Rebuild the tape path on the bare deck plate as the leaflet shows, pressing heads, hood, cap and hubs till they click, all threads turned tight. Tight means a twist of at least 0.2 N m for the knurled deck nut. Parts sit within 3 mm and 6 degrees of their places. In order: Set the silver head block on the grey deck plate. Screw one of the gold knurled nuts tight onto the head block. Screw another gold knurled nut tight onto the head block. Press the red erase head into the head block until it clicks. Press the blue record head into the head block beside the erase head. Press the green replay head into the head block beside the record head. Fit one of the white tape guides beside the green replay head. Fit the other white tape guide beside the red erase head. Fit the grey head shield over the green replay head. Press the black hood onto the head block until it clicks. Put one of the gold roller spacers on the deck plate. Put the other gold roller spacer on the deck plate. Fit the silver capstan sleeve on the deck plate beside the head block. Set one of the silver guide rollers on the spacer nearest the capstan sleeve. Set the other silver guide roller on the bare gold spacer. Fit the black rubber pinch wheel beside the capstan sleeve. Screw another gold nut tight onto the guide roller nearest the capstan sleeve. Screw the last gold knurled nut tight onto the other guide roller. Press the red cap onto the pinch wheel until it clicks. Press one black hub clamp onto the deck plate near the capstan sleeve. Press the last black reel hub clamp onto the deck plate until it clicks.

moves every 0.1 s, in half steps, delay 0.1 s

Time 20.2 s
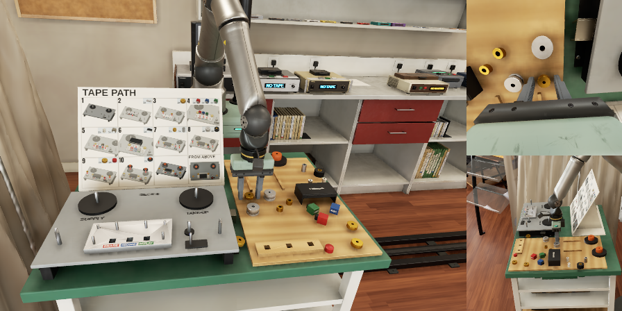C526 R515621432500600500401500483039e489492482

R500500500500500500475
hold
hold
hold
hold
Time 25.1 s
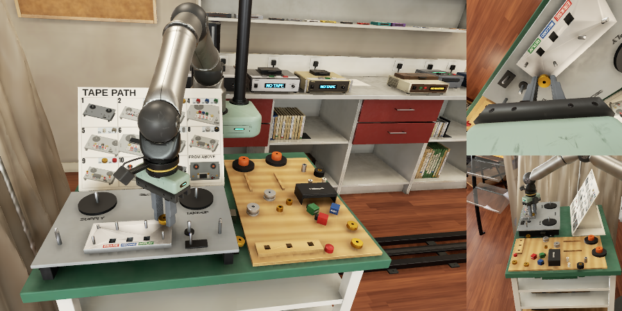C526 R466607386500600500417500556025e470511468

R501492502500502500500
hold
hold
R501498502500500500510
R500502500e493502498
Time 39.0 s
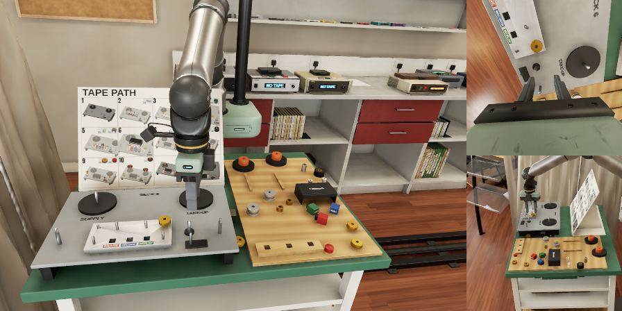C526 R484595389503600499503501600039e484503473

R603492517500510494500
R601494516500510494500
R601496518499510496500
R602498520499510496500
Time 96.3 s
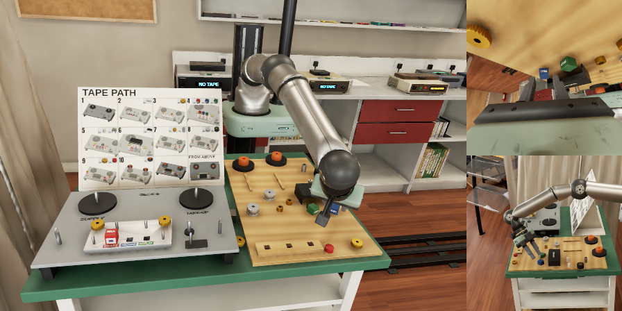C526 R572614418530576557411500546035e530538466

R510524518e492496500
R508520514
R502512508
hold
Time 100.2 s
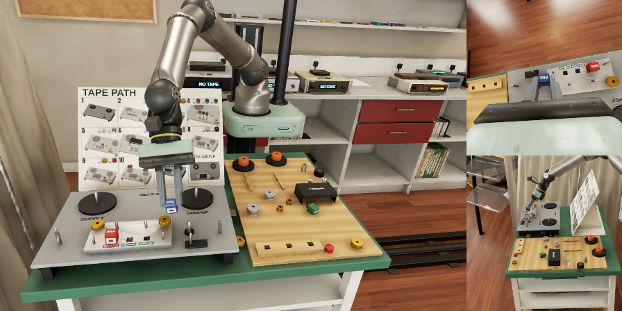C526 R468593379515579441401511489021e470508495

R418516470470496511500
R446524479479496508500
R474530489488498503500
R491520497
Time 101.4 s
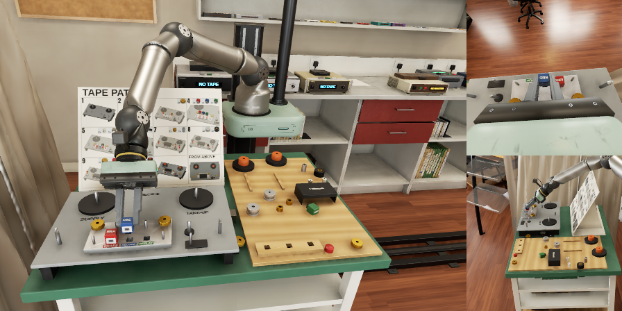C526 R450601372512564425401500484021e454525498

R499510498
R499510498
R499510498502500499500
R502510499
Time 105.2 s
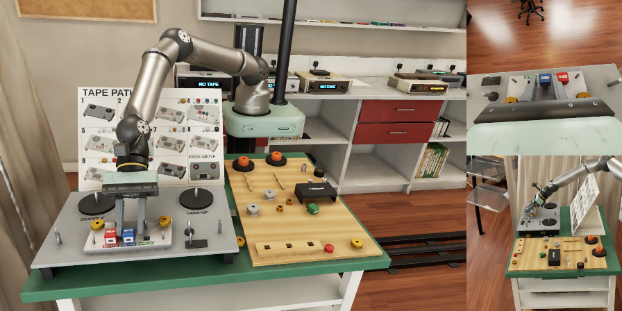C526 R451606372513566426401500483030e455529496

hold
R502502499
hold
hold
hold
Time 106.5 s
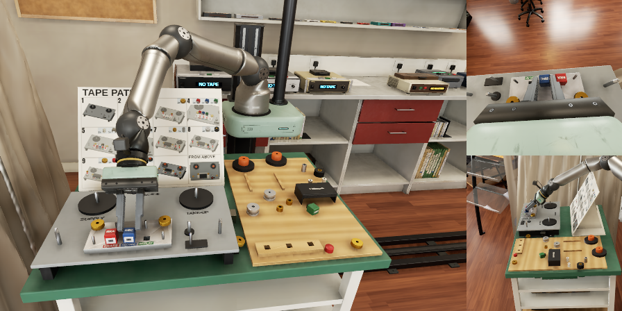C526 R450602373513565425401500483023e454526498

R533464519514518485500
R564478525526532476500
R583492527535542471500
R592502529539550470500
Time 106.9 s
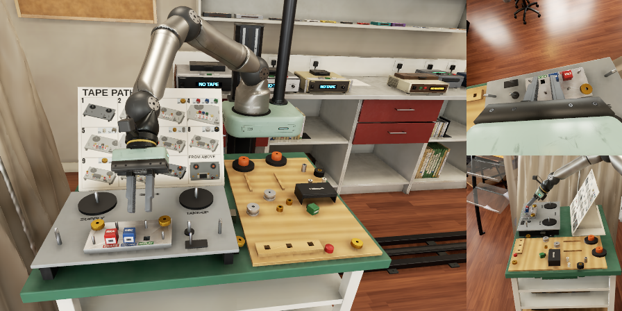C526 R458595377510572431401511497023e464512498

R594504528538556472500
R594502528537560477500
R595502530536562479500
R596504530535564483500
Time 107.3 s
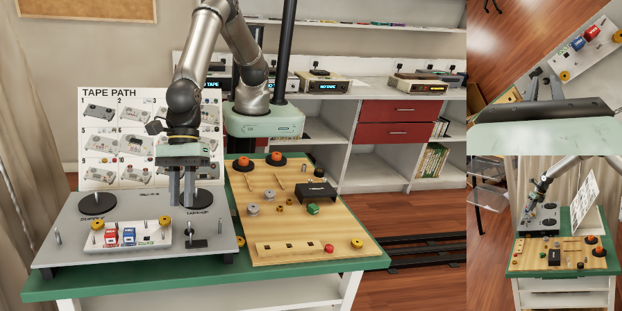C526 R481595385502589454416527548023e499497488

R597504532532564488500
R598502529531566491500
R596502530530568495500
R596504530529568500500
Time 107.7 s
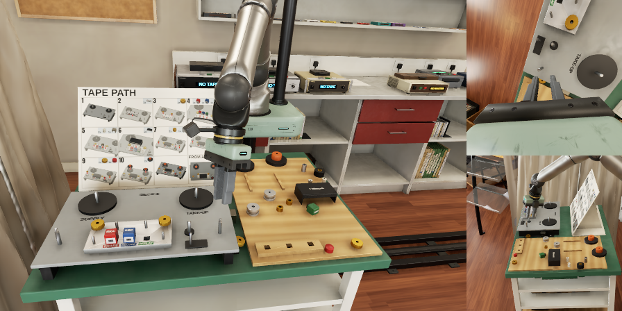C526 R502595392493597478454517587023e524498484

R597506532526566505500
R595506532526566509500
R595510532522568512500
R595512530522568517500
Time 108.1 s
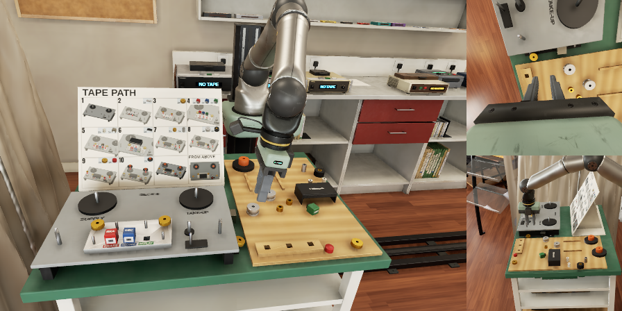C526 R521596398485599500497499600023e538504481

R595514530521566521500
R594520528518564524500
R593524531516564526500
R588528530515560531500
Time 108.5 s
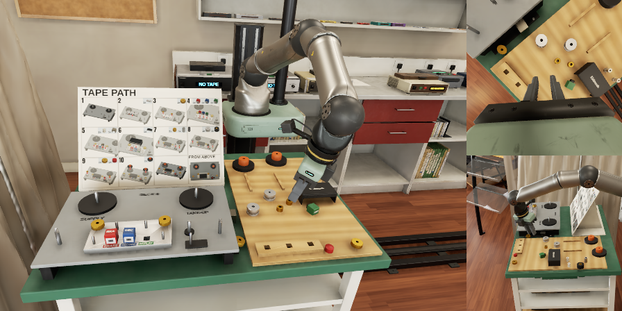C526 R545600406475593528553489584023e555524476

R582534530514554531500
R570538531511548530500
R538538528508530521500
R509534522502512508500
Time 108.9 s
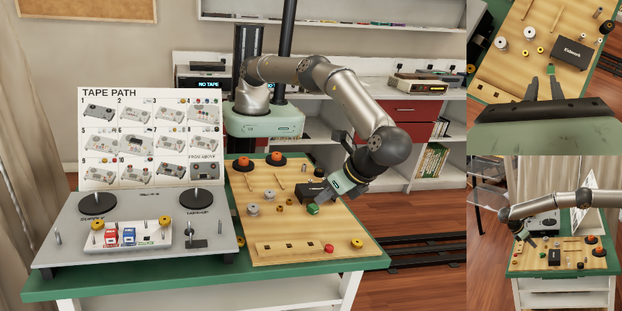C526 R561606412470584545581498559023e558542472

R498518513501504502500
hold
hold
hold
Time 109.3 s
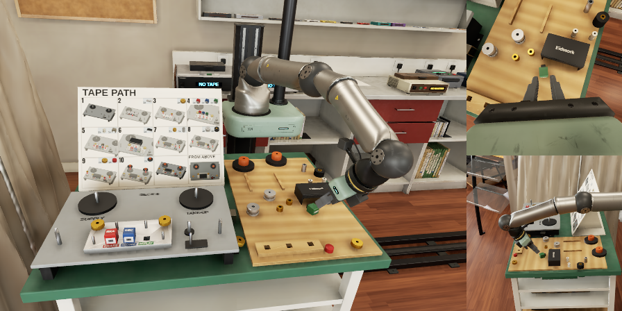C526 R562611415469582548584500554023e560544473

R500500500500500500512
hold
hold
hold
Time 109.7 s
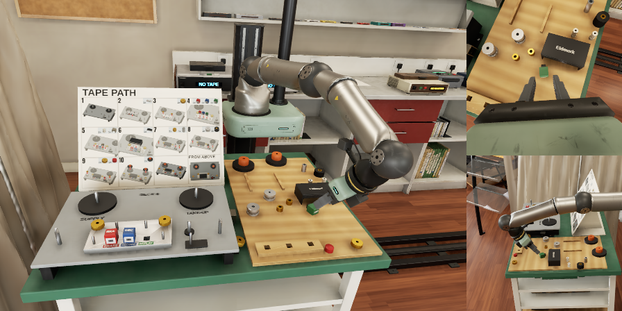C526 R562611415469582548584500554035e560544473

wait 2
R495512506
R491522511
R490528515
R488530516
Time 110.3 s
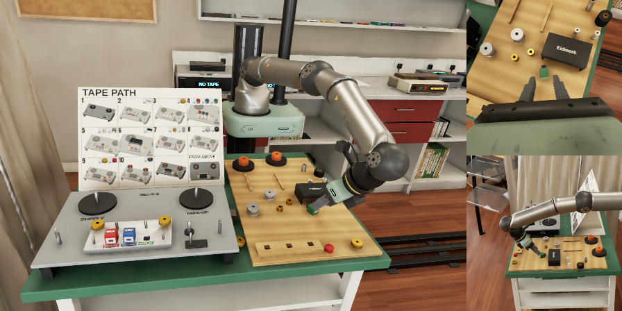C526 R561613416469582549584500554035e561543473

R489526514
R493520512
R496512507
hold
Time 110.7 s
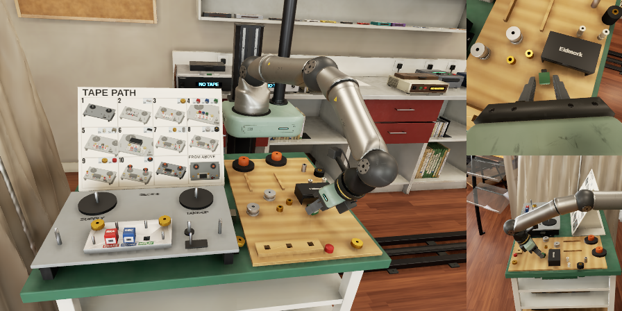C526 R558619419469582548584500554035e563540475

hold
hold
R500500500500502500475
hold
hold
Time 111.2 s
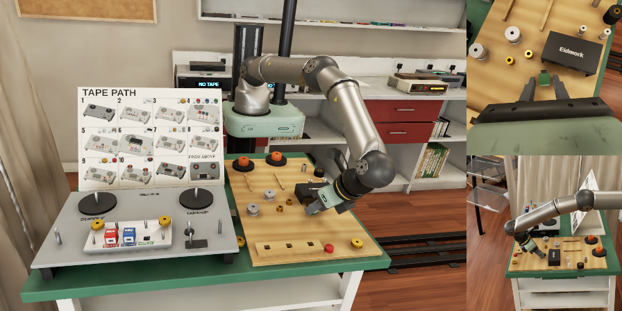C526 R558619419469582549585500553031e563540475

hold
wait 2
R500484500
R500466500
R500454500
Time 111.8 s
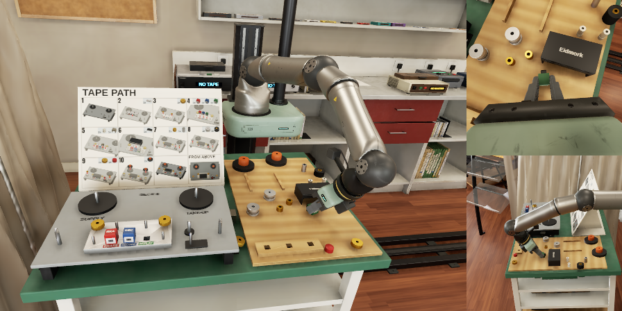C526 R558617419469582549585500553021e563538475

R495450497498500499500
R474448489489500497500
R453448481480502496500
R438454473471504494500
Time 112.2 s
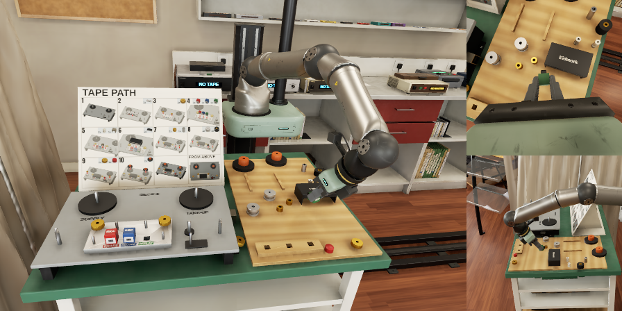C526 R554606418471585544585502553021e562526478

R430462467467506493500
R427466463467506493500
R425470464466506491500
R425476464466506491500
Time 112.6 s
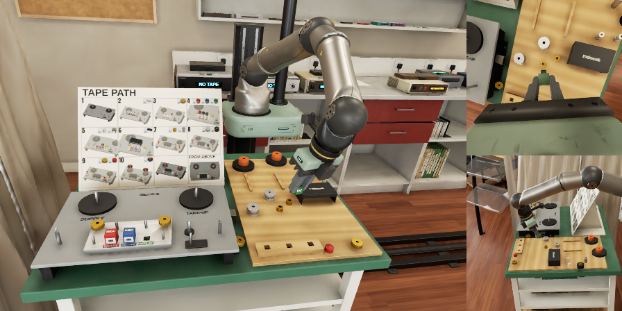C526 R539598410478595522587509548021e555510483

R425480464466506491500
R427486465466506491500
R425488466468506491500
R427492463467504489500e444466508
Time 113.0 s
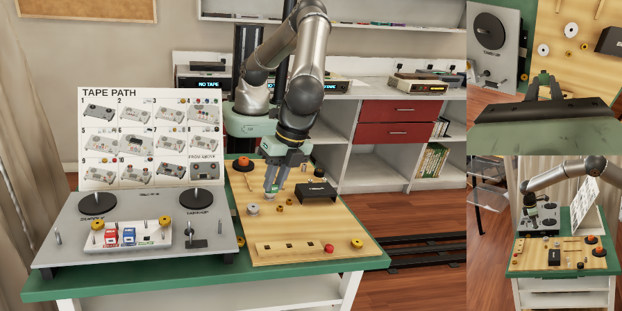C526 R522594402485599498590514540021e547501486

R427496463466504489500
R425494466467506487500
R427496465467506487500
R425500464467506487500
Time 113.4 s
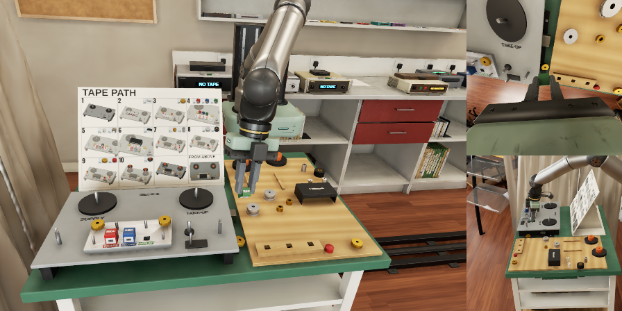C526 R507593395493597477593515534021e536497487

R427500465467506487500
R425500466469504486500
R425500466468504484500
R427502465468504484500
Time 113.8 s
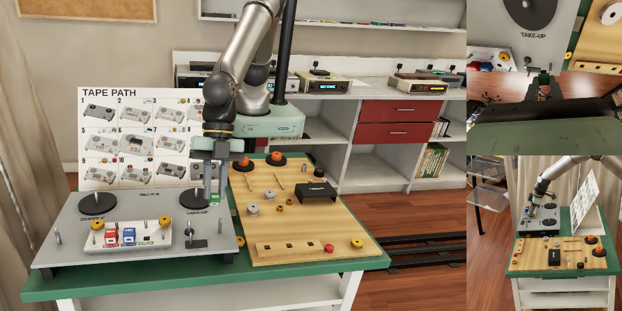C526 R490593388500589454596513526021e519495487

R427504465468504484500
R427506465468504482500
R425506466466504483500
R428510467468502484500
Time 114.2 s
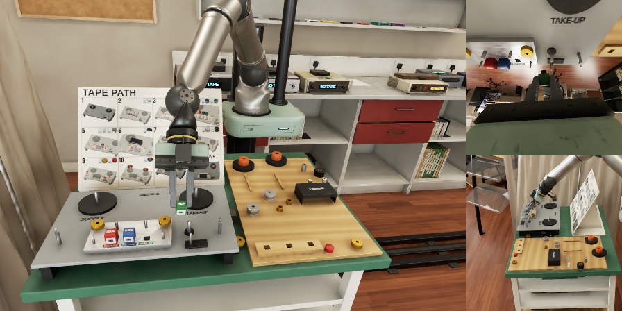C526 R474594380508575434598507520021e493498489

R435514469471502486500
R456520480480502489500
R476524490488500493500
R494518493
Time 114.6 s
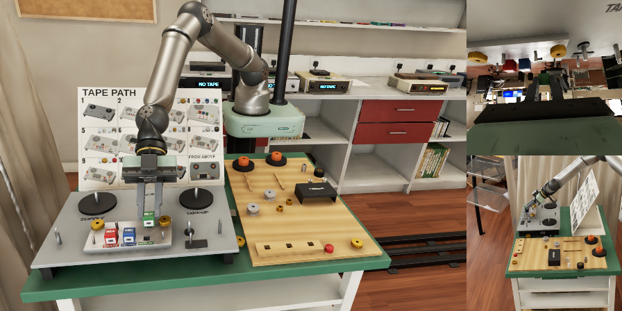C526 R459598374513558420599501517021e465514494

hold
hold
hold
hold
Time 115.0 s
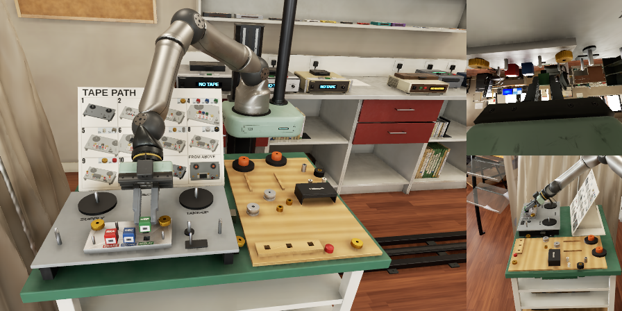C526 R459600373514557419599500517021e464515495

hold
R500502500
R500508500
R500510500
R500510500
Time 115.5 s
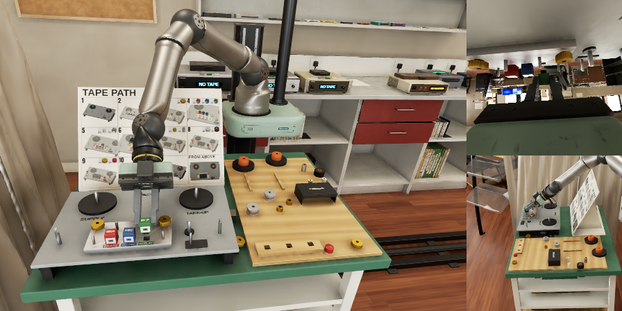C526 R459601373514557419599500517021e464516494

R500510500500502500500
R500512500
R500512500
R500510500
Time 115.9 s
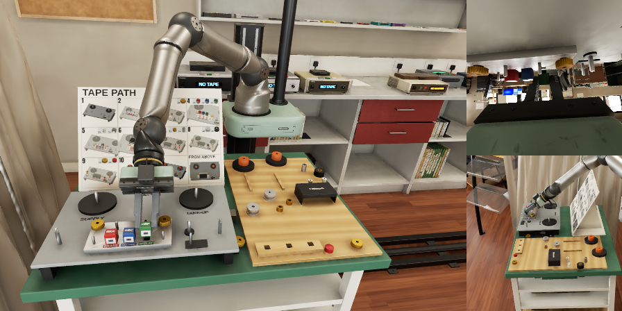C526 R459603373513557419599500516021e462518495

R500510500
R502512499
R501514498
R501516498
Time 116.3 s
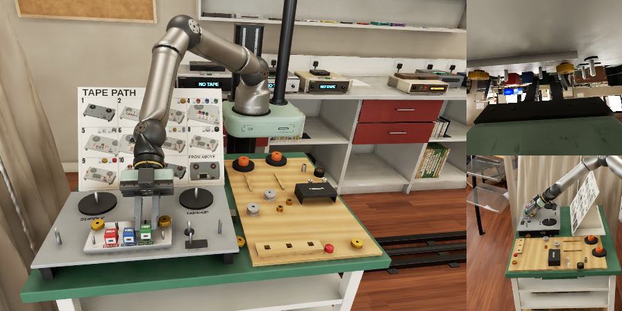C526 R459605374513557419599500516021e461520495

R501516498502500499500
R499502498500500500500
R499500498502500499500
hold
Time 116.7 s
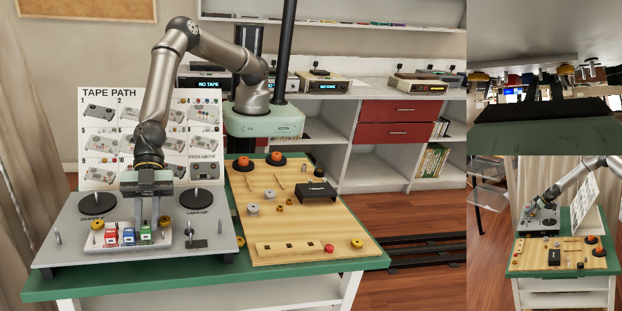C526 R459605374513556418599500516021e460521495

hold
hold
hold
R501512498
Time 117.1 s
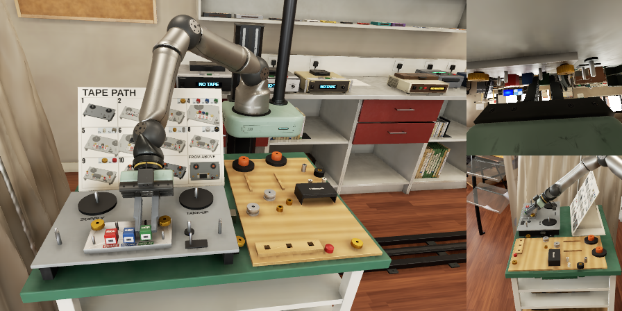C526 R459605373513557419599500516021e462520494

R501522498
R501528498
R501528496
hold
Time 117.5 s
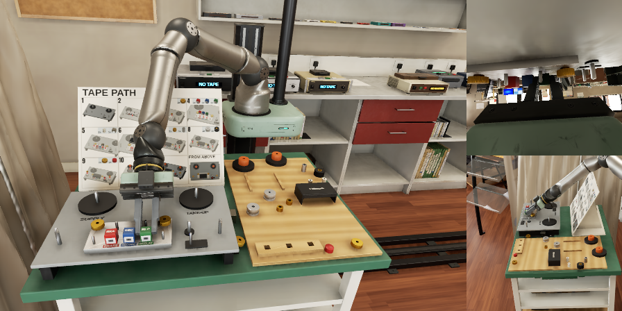C526 R459606373513556418599500516021e459522495

R501522498
R501512498
R501502498
R501498498
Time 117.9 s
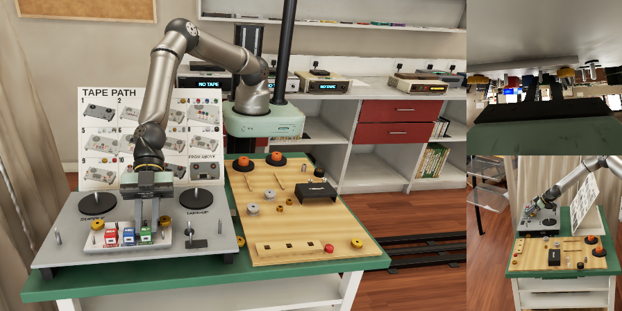C526 R459606373513556418599500516021e460522495

hold
hold
R501498498500500500510
hold
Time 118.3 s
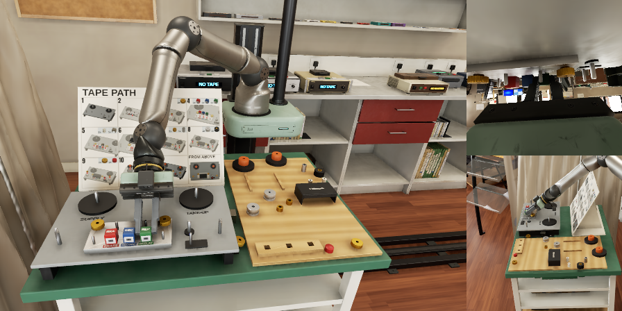C526 R459606373513557419599500516021e461520494

hold
hold
hold
R496502499500500500492
hold
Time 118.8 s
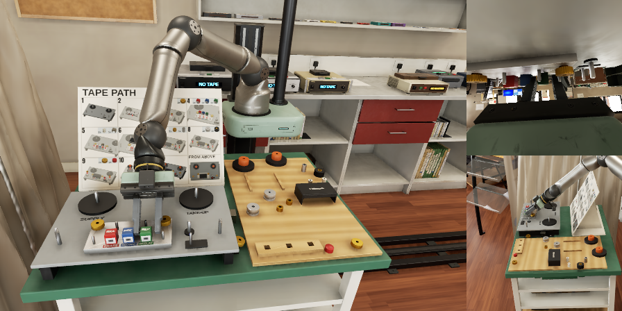C526 R459606373513557419599500516031e462520494

hold
hold
hold
R501488504
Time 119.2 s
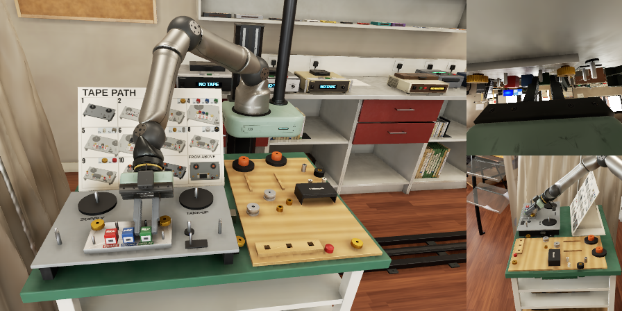C526 R459606373514557419599500516023e462520494

R500476508
R497460511
R498452513
R500458513
